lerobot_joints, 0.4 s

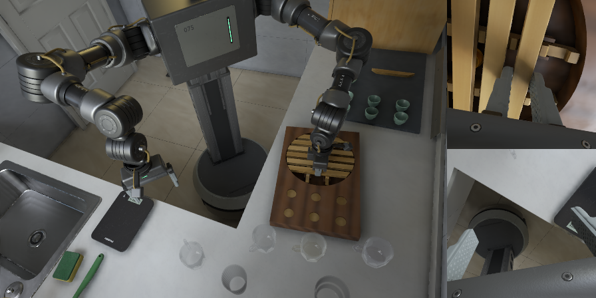R joints 120 38 -124 95 -73 22 143, 550 -343 296, 0 0 -100, 0 -100 0, 110. L joints 82 22 -107 77 -68 -3 21, 565 205 49, 0 0 -100, 81 -58 0, 22. Torso joints 779. Base. Camera 1067 -204 1010, -62 10 -78, 35 92 -16
{"right_j1.pos": 120.1, "right_j2.pos": 38.0, "right_j3.pos": -124.2, "right_j4.pos": 95.2, "right_j5.pos": -73.3, "right_j6.pos": 21.9, "right_j7.pos": 143.4, "right_grip.pos": 100, "left_j1.pos": 81.6, "left_j2.pos": 21.7, "left_j3.pos": -107.4, "left_j4.pos": 77.3, "left_j5.pos": -68.2, "left_j6.pos": -3.0, "left_j7.pos": 20.7, "left_grip.pos": 20, "t1.pos": 779.3, "forward.pos": 0.0, "left.pos": 0.0, "turn_left.pos": 0.0}

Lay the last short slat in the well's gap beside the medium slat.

{"right_j1.pos": 120.2, "right_j2.pos": 37.9, "right_j3.pos": -124.2, "right_j4.pos": 95.3, "right_j5.pos": -73.4, "right_j6.pos": 21.9, "right_j7.pos": 143.6, "right_grip.pos": 100, "left_j1.pos": 85.7, "left_j2.pos": 25.8, "left_j3.pos": -105.2, "left_j4.pos": 84.4, "left_j5.pos": -72.4, "left_j6.pos": -2.0, "left_j7.pos": 23.4, "left_grip.pos": 20, "t1.pos": 779.3, "forward.pos": 0.0, "left.pos": 0.0, "turn_left.pos": 0.0}
